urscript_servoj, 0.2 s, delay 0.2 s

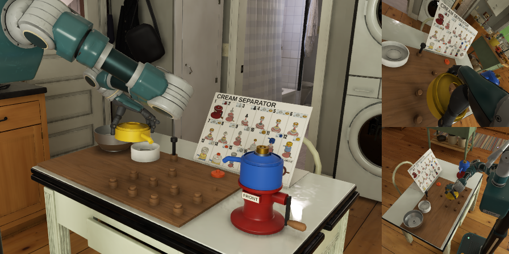R joints 47 42 -79 132 20 -114 112, 395 -119 965, -1 -1 -100, 80 -60 -1, 96, tips -1 -18 116, 23 104 120, 4 109 119, -15 108 116, -31 125 83. Torso joints 816. Camera -517 -962 1329, 80 53 -27, 56 -83 2
servoj([0.8176, 0.7416, -1.3742, 2.3068, 0.3577, -1.9908, 1.9574])
rq_move(0)
set_thumb([-0.001, -0.018, 0.116])
set_index([0.023, 0.104, 0.120])
set_middle([0.004, 0.109, 0.119])
set_ring([-0.015, 0.108, 0.116])
set_little([-0.031, 0.125, 0.083])
set_torso([0.816])

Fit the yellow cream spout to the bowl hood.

servoj([0.8163, 0.9694, -1.1970, 2.3407, 0.5300, -2.0117, 2.0303])
rq_move(5)
set_thumb([-0.003, -0.007, 0.120])
set_index([0.022, 0.098, 0.121])
set_middle([0.004, 0.103, 0.120])
set_ring([-0.014, 0.103, 0.117])
set_torso([0.815])
